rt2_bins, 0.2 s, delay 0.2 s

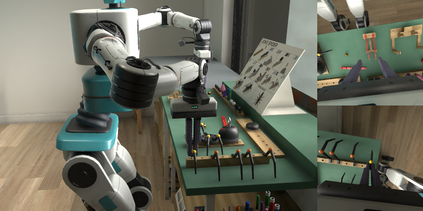R 300 -277 60, 0 1 -100, -100 -2 0, 7. L 410 192 137, 0 0 -100, -2 100 0, 64. Base. Camera 161 -1146 497, 4 95 -31, 100 -5 -2

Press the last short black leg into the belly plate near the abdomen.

0 136 145 150 128 127 193 255 128 128 128 128 128 128 128 128 128 128
